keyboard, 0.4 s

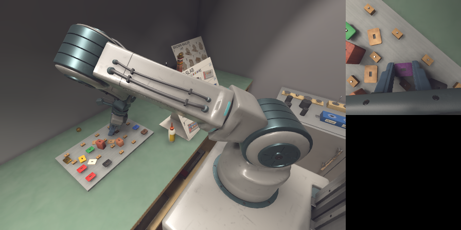R -294 535 544, -46 88 -9, -21 0 98, 30. Base. Camera 562, 1 62 78, 100 -1 0

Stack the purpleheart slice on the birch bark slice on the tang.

> d8 r37 w7 e1 x10
